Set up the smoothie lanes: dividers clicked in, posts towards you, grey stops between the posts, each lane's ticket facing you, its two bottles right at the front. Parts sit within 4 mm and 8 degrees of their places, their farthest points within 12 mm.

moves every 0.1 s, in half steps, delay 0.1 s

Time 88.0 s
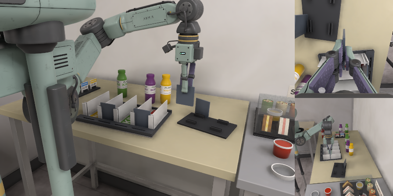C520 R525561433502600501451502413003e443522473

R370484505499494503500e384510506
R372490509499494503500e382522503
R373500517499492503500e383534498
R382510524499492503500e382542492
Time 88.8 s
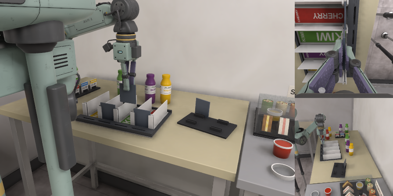C520 R479565439501600500459501409003e398532469

R499520503
hold
R498500501
hold
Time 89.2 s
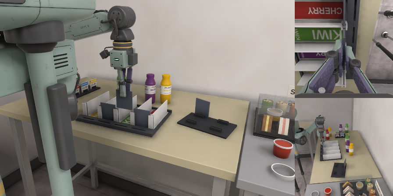C520 R479568439500600500459500409003e398534470

hold
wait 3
R502508499
R502516499501502502500
R500520500
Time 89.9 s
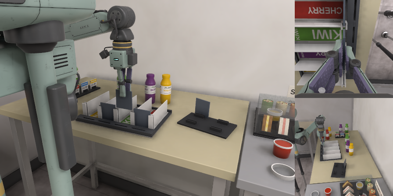C520 R479569439500600500459500409003e398534470

R500522500
R500534500e485496491
R499544498e476486484
R500546500e480492489
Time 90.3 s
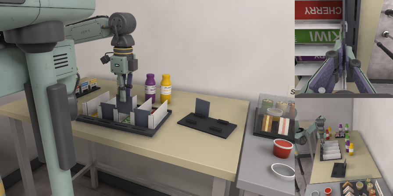C520 R479574439499600500459500409003e397535470

R500540500
R500528500
R500518500
R500508500
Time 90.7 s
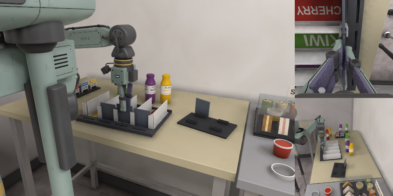C520 R479583439499600500459500409003e395535469

hold
hold
R500500500500500500510
hold
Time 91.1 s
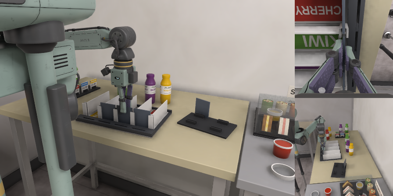C520 R479584439499600500459500409003e395535469

hold
hold
R500488500
R500466500
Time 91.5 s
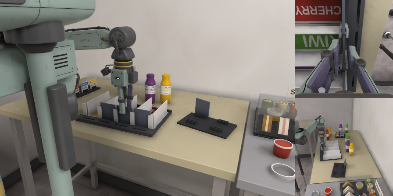C520 R479583439499600500459500409016e395535469

R512448504500502500500
R533446508500506500500e535468505
R565452517500510500500e564462515
R594466524500516500500e594468524
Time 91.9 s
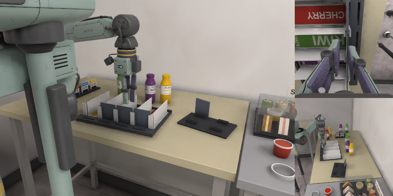C520 R483573440500600500456500410016e398531469

R616478530500520500500e613476527
R625488531500520500500e619484522
R628496532501520497500e619494516
R628500532501520497500e617502511
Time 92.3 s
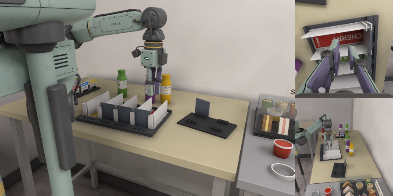C520 R507569446499600500445499417016e420526474

R628504534501522497500e616506504
R626506533501522497500e613508497
R623508532501520497500e610510489
R616510530501518497500
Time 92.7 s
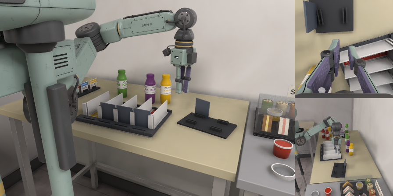C520 R534569453499600499432499426016e446526475

R601512526501516497500
R576516521501512497500
R544514512503508497500
R519508505
